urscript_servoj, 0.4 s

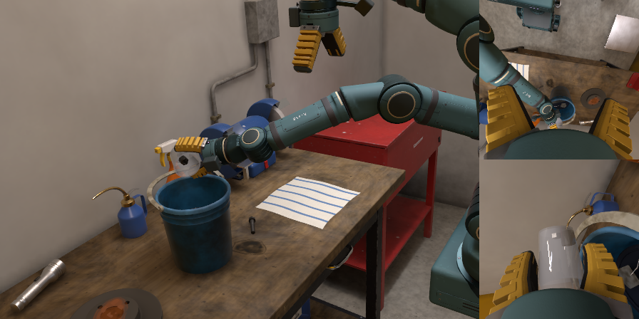R joints -43 74 -16 49 -118 17 19, 770 289 272, 91 36 -21, -11 -28 -95, 60. L joints 4 -3 18 81 -19 106 9, 386 258 536, 0 0 -100, 0 100 0, 87. Torso joints 161. Camera -59 1040 758, 60 -69 -41, -78 -61 -11
servoj([-0.7493, 1.2967, -0.2816, 0.8613, -2.0549, 0.2955, 0.3280]) # right
rq_move(80) # right
servoj([0.0721, -0.0572, 0.3136, 1.4121, -0.3359, 1.8545, 0.1569]) # left
rq_move(1) # left
set_torso([0.161])

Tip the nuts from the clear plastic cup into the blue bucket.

servoj([-0.7666, 1.3108, -0.3121, 0.8630, -2.1607, 0.3124, 0.3101]) # right
rq_move(122) # right
